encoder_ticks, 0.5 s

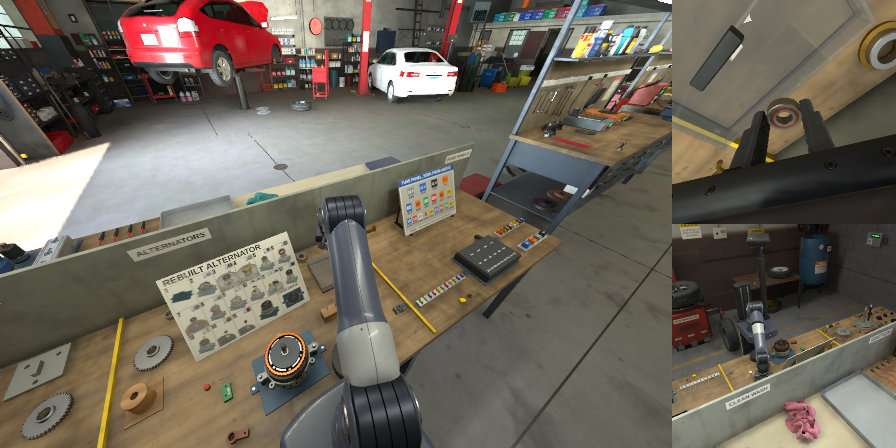R joints 20 67 54 -3 45 12, 670 -230 91, 21 -12 -97, 49 87 0, 34. Torso joints 584. Base. Camera 16 110 821, 67 -39 -63, -50 -87 0
2274,2814,2658,2009,2561,2182,34,584,0,0,2048

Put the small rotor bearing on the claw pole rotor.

2227,2632,2983,1977,2426,2260,0,584,0,0,2048
